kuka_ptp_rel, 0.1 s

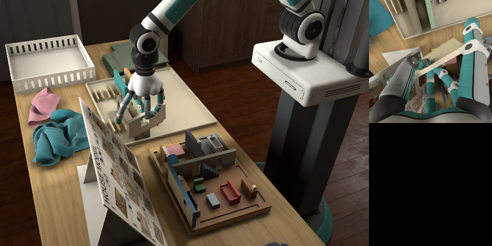R joints -1 34 98 0 48 -111, 617 13 168, 0 0 -100, -38 93 0, 9, tips 0 -13 146, 97 -31 142, 7 10 146, -7 10 146, -89 -29 145. Torso joints 683. Base. Camera 920 954 867, -34 -73 -60, -92 40 3

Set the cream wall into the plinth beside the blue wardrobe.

PTP_REL {A1 -1.07, A2 -0.14, A3 0.20, A4 0.26, A5 -0.43, A6 -7.66}
GRIP(0.0)
